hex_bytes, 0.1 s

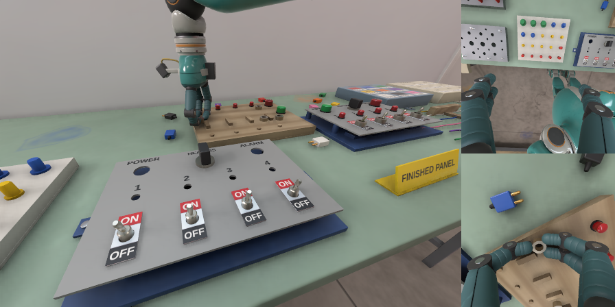R -77 160 390, 0 100 1, 13 -1 99, 13, tips 0 -16 129, 12 13 130, -12 15 131. L -360 -208 4, 0 100 0, 95 0 30, 126, tips 0 75 145, 12 -74 147, -12 -74 147. Base. Head -18 33. Camera 182, 0 55 84, 100 0 0

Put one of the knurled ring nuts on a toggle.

7FD7FD76D800800800FFF8008117F7800800800800800800800800800800800800000800800800800800800800800800800800800800800
